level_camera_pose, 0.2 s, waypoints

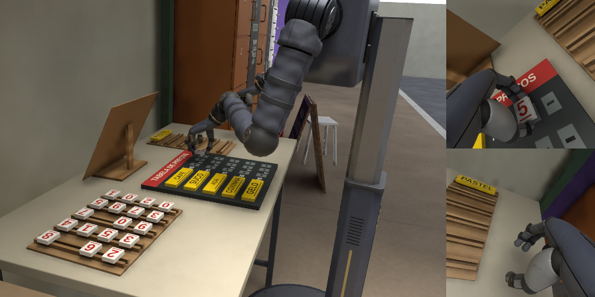R 93 365 1591, -19 97 -14, -85 -9 52, 43, tips 15 18 125, 24 75 126, 6 76 125, -10 40 66, -22 39 59. L -57 442 1277, 0 100 0, 96 0 -28, 34, tips 15 -23 124, 24 -71 125, 6 -71 125, -10 -42 56, -22 -42 51. Base. Camera 1344, 2 32 95, 100 -6 0
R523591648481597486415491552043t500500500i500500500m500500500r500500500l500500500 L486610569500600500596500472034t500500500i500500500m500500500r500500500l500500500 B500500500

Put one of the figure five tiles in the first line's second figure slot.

Rt500499500i500499500 L486610569500600500596500472019t501488498i499506499m500506498r501501501
